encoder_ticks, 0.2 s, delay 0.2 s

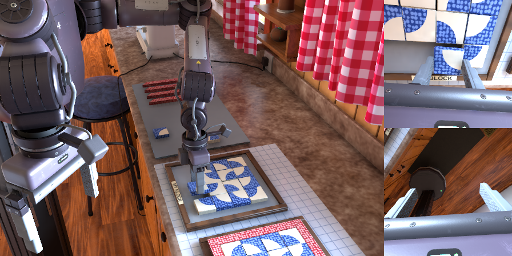R joints -22 140 24 102 -71 43 130, 468 -337 360, 0 0 -100, 0 -100 0, 110. L joints 87 38 -111 103 -63 -9 15, 453 130 57, 7 -7 -99, 66 -75 10, 49. Torso joints 907. Base. Camera 826 -625 762, -39 76 -53, 90 44 -2
1802,3641,2325,3207,1237,2534,3526,110,3035,2476,790,3217,1333,1944,2216,49,907,0,0,2048

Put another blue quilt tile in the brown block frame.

1803,3641,2325,3207,1237,2534,3526,110,3035,2479,789,3217,1335,1944,2213,43,907,0,0,2048
